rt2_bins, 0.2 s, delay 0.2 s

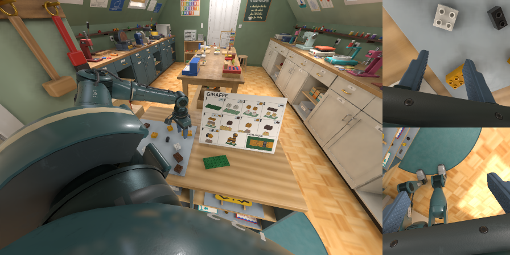R 379 -263 316, 0 0 -100, 0 -100 0, 110. L 369 488 88, 0 0 -100, 7 100 0, 50. Base. Head 50 41. Camera 83 65 577, 48 58 -66, 77 -64 0

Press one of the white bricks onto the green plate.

0 128 128 128 128 128 128 0 112 125 124 128 128 120 140 128 128 128 128 128
